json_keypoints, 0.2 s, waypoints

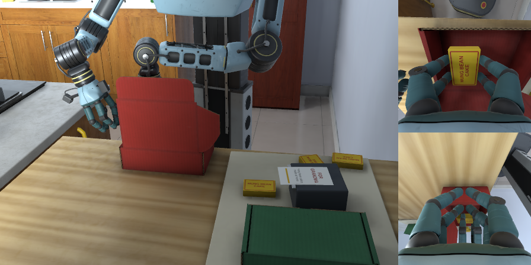R 450 -109 101, -10 36 -93, -97 -25 0, 3, tips 18 -10 131, 19 9 131, -19 10 131, -19 -9 131. L 406 13 93, -1 0 -100, -24 97 0, 45, tips 18 30 131, 19 -31 131, -19 -31 131, -19 31 131. Base. Camera 1336 633 616, -80 -41 -44, -44 90 -3
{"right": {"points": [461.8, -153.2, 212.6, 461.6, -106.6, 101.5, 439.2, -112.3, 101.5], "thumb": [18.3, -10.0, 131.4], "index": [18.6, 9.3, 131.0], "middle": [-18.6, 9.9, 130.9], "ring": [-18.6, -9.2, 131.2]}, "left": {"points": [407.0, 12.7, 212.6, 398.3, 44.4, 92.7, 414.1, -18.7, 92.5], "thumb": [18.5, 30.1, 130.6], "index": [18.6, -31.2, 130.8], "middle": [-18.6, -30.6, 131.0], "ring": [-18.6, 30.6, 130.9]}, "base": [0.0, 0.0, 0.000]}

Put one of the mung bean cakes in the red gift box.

{"right": {"points": [461.7, -152.5, 212.8, 461.4, -106.1, 101.5, 439.1, -111.8, 101.6], "thumb": [18.3, -10.5, 131.0], "index": [18.6, 9.8, 130.5], "middle": [-18.6, 10.0, 130.9], "ring": [-18.6, -9.0, 131.3]}, "left": {"points": [413.8, 16.7, 179.1, 407.7, 40.7, 59.0, 420.0, -7.8, 59.1], "thumb": [18.4, 19.3, 128.4], "index": [18.6, -14.7, 127.1], "middle": [-18.6, -14.2, 126.5], "ring": [-18.6, 14.8, 126.6]}, "base": [0.0, -0.1, -0.001]}
